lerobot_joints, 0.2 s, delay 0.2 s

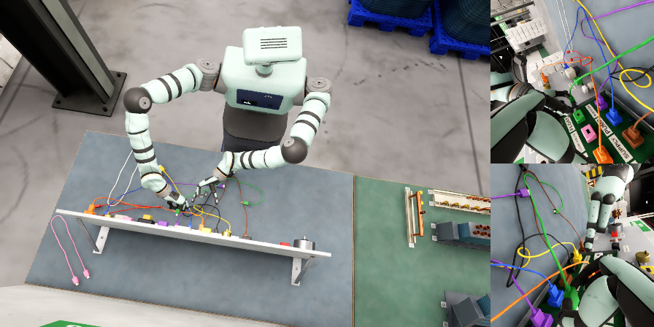R joints 117 62 -146 91 32 29 13, 580 -261 137, 50 -1 -86, 4 100 1, 7, tips 15 25 91, 15 51 92, 5 38 52. L joints 113 11 -113 93 28 -65 71, 528 -159 166, 90 8 -42, -8 100 0, 61, tips 13 11 103, 13 -89 104, 6 -36 62. Torso joints 236. Base. Camera 763 -21 1290, -36 0 -93, -15 99 6
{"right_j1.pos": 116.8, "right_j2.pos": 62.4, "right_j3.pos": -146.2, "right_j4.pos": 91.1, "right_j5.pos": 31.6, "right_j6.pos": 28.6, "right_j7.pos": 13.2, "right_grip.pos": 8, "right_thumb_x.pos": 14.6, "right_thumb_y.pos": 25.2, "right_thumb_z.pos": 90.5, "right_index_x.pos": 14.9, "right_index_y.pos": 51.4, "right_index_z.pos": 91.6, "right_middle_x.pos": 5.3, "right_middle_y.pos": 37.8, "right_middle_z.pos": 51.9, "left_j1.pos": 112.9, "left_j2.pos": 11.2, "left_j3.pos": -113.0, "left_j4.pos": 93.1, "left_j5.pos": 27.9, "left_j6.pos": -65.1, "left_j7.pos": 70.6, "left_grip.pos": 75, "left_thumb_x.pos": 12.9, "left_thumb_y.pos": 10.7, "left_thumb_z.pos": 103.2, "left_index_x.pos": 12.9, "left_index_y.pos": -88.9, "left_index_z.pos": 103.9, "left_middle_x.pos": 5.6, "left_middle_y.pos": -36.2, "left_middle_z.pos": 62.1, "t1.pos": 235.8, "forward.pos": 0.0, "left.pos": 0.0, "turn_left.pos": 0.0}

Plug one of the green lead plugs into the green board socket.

{"right_j1.pos": 113.9, "right_j2.pos": 60.3, "right_j3.pos": -143.6, "right_j4.pos": 82.7, "right_j5.pos": 22.3, "right_j6.pos": 34.4, "right_j7.pos": 19.4, "right_grip.pos": 0, "right_thumb_x.pos": 15.8, "right_thumb_y.pos": 38.2, "right_thumb_z.pos": 83.9, "right_index_x.pos": 17.4, "right_index_y.pos": 38.5, "right_index_z.pos": 84.1, "right_middle_x.pos": 5.3, "right_middle_y.pos": 37.4, "right_middle_z.pos": 52.2, "left_j1.pos": 110.6, "left_j2.pos": 1.4, "left_j3.pos": -114.0, "left_j4.pos": 75.9, "left_j5.pos": 25.5, "left_j6.pos": -59.6, "left_j7.pos": 67.2, "left_grip.pos": 75, "left_thumb_x.pos": 12.9, "left_thumb_y.pos": 10.9, "left_thumb_z.pos": 103.5, "left_index_x.pos": 13.2, "left_index_y.pos": -88.7, "left_index_z.pos": 104.1, "left_middle_x.pos": 5.6, "left_middle_y.pos": -37.0, "left_middle_z.pos": 61.4, "t1.pos": 232.4, "forward.pos": 0.1, "left.pos": 0.1, "turn_left.pos": 0.0}
